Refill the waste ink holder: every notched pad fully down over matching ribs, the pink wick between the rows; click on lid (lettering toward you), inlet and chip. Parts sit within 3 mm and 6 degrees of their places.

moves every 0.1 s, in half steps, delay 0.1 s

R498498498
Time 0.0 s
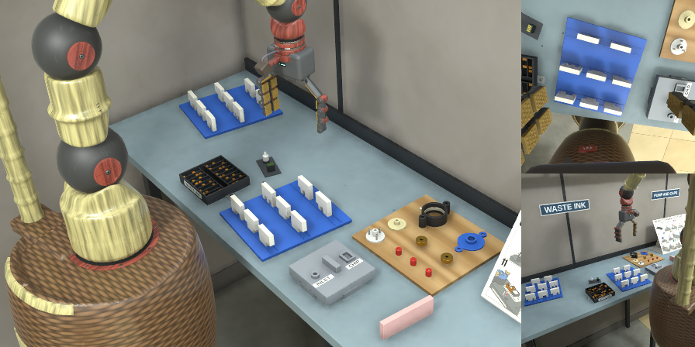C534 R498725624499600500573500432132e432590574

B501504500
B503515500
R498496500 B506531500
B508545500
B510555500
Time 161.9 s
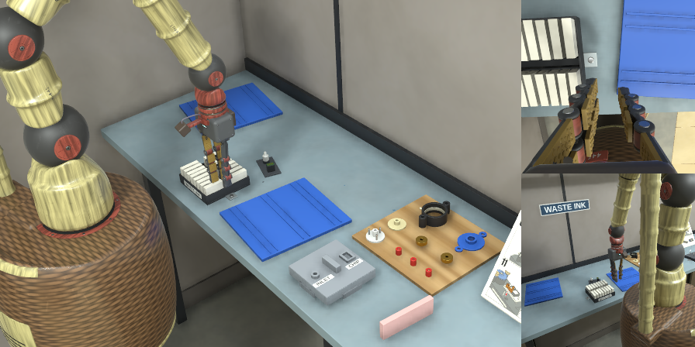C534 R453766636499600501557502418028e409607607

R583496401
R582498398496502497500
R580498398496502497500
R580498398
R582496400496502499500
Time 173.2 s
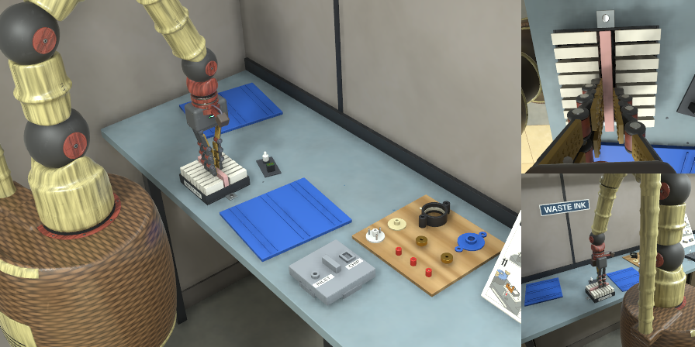C534 R445774662499600499582501558011e411613624

R500498498500500500500
hold
R500496498
R500496498500500500510
R500498498500500500509
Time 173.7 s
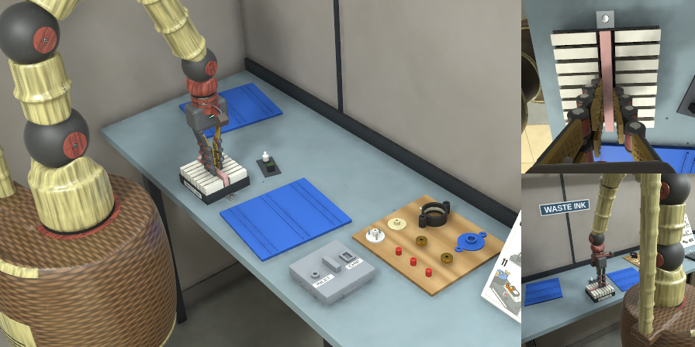C534 R445774662499600499582501557011e411613624

hold
hold
R499498496
hold
hold
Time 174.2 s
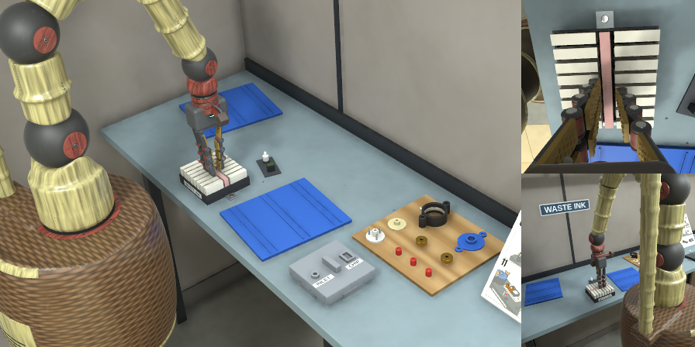C534 R445774662499600499582501557020e411613624

hold
R502480492500500500514
R508462483
R527452459
R545460430
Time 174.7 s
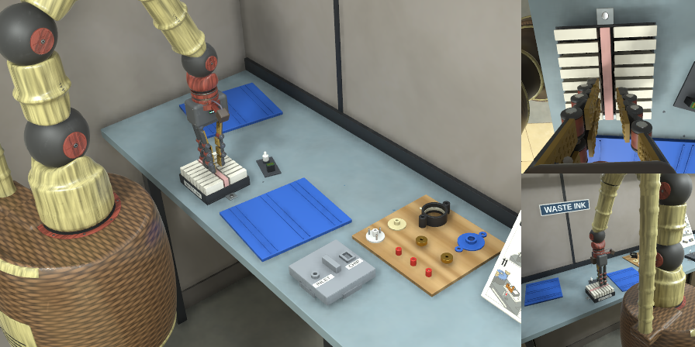C534 R446770660499600499582501558023e409611621

R563474411
R571488400
R574496395
R575498393
R573498392
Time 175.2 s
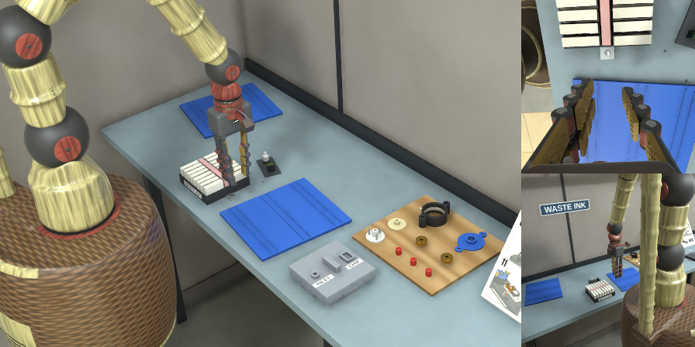C534 R462765637498600500582501557034e413608609

R573498392
R573498392498498498500
R573498392
R573498392
R574498395496500497500
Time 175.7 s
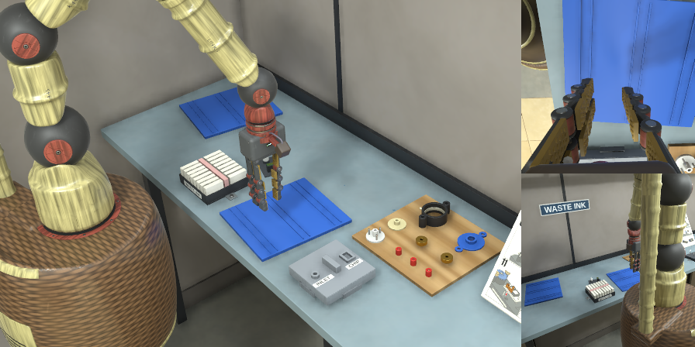C534 R480765611498600501581501558034e422610599

R573498394
R571498394
R573498394
R570500396
R567506401498498498500
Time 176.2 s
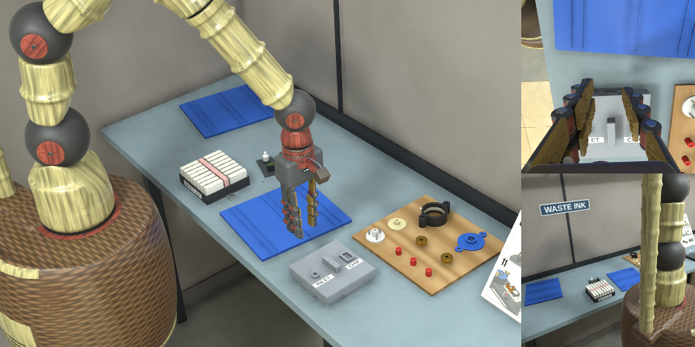C534 R499765585499600501581501558034e433614588

R558514414
R539524441
R521528468
R506520489
hold
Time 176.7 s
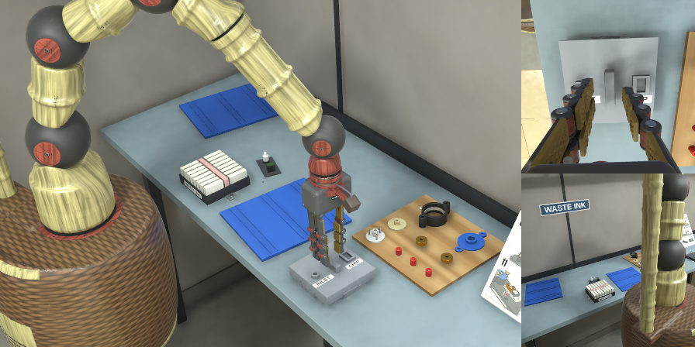C534 R510771570499600501581500559034e443621579

R498496500
hold
hold
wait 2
R496496501
R495496503
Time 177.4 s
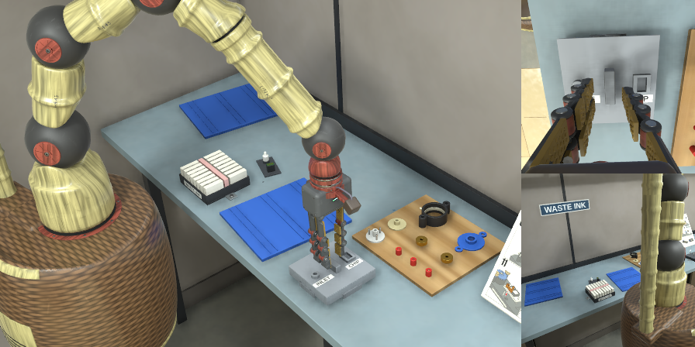C534 R510771569500600500581500559034e443621579

hold
hold
hold
R498510500
R498522502500502500500
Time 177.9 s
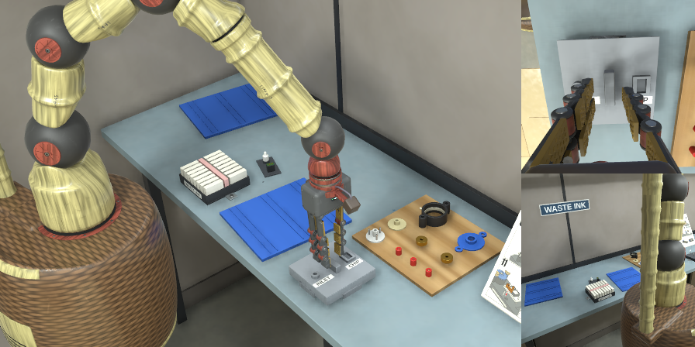C534 R510771570500600500581500559034e443621579

R495532503
R497526504
R497516504
R498502502
hold
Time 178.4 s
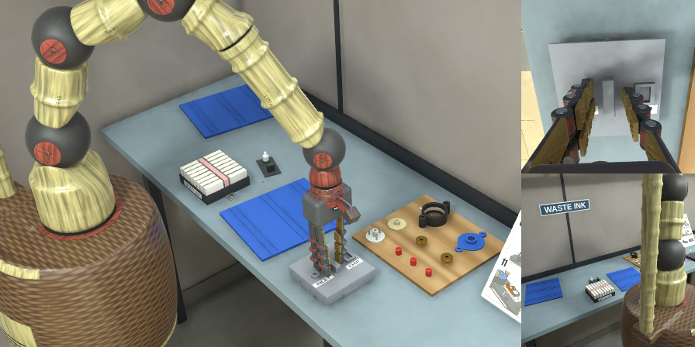C534 R510778570499600500581501558034e447625579

hold
hold
R498496500500500498474
hold
hold
R498496500
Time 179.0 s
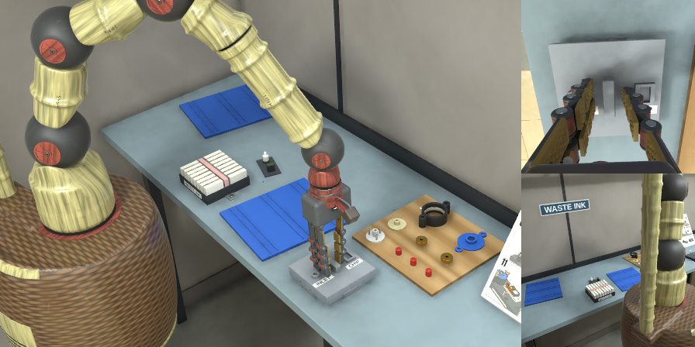C534 R510778570500600500581500558034e446625579

hold
hold
hold
hold
hold
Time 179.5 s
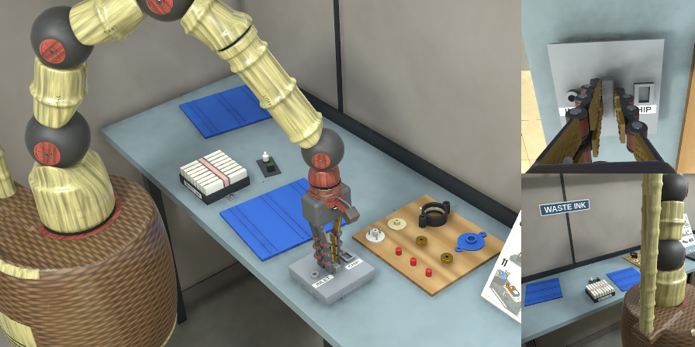C534 R510778570500600500581500558014e446625579

hold
hold
R498496500500500500504
hold
hold
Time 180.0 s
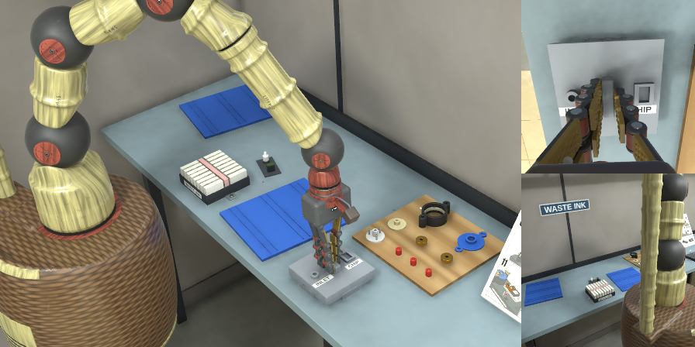C534 R510778570500600500581500558013e446625579

hold
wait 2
R498474500
R496450501500502500500
R493420507500512500500
R480410518500522502500
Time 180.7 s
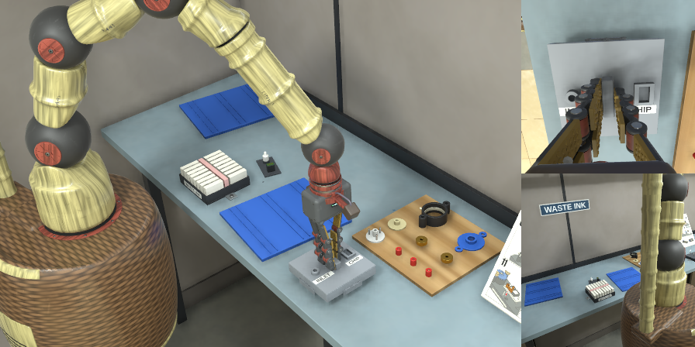C534 R510774570501600500582499558013e444622579

R466418546500536500500
R448440575500546500500
R431468598502552502500
R426484605502552502500
R423498609502552502500
